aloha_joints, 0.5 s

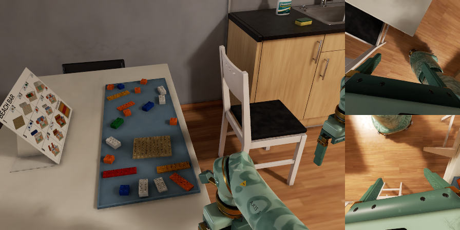R joints 148 6 -88 92 -93 115 -130, 447 39 231, 0 0 -100, 0 100 0, 110. L joints 53 141 -23 126 163 -94 35, 351 432 195, 0 0 -100, 0 -100 0, 110. Torso joints 97. Base. Camera 43 655 792, 78 -27 -56, -35 -93 -5
[0.921, 2.468, -0.405, 2.193, 2.850, -1.643, 0.609, 1.00, 2.590, 0.106, -1.536, 1.612, -1.615, 2.007, -2.269, 1.00, 0.097, 0.000, 0.000, 0.000]

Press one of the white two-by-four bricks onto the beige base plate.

[0.921, 2.468, -0.405, 2.193, 2.850, -1.643, 0.609, 1.00, 2.590, 0.106, -1.535, 1.612, -1.614, 2.007, -2.269, 1.00, 0.097, 0.041, -0.041, 0.127]
